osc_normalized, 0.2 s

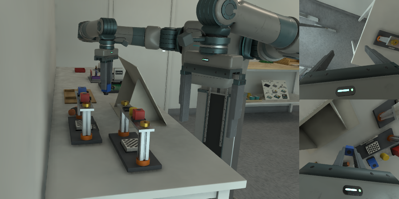R 447 -325 162, 0 0 -100, 97 23 0, 31. L 773 300 213, 0 1 -100, -23 -97 -1, 128. Base. Camera 1401 563 427, -80 -55 -24, -57 82 5

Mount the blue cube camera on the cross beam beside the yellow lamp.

[0.150, 0.245, 0.055, 0.001, 0.000, 0.210, 1.00, 0.000, 0.002, 0.000, 0.000, 0.000, 0.000, -0.99, 0.000, 0.000, 0.000]
